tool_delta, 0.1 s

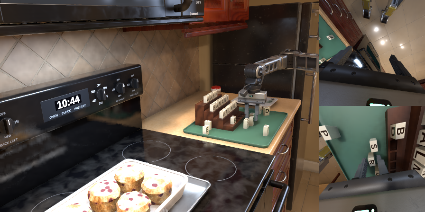R 387 429 1148, 0 100 0, -86 0 50, 29. L 547 194 785, 0 100 0, 25 0 -97, 110. Camera 470, -2 29 96, 100 6 0

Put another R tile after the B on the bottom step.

R500500504499500500471 L500500500500500500500
